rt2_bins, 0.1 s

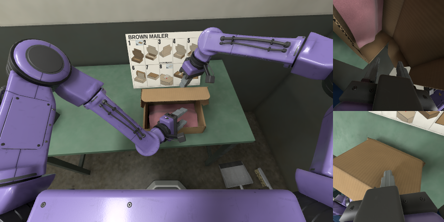R 543 -73 1042, -2 32 -95, 56 -78 -28, 0. L 422 -72 976, 68 -65 -33, 47 4 88, 49. Base. Head 0 58. Camera 119 0 1515, 52 0 -85, 0 -100 0

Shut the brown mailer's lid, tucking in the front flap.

0 123 128 125 128 128 128 255 128 128 128 128 129 128 121 128 128 128 128 128
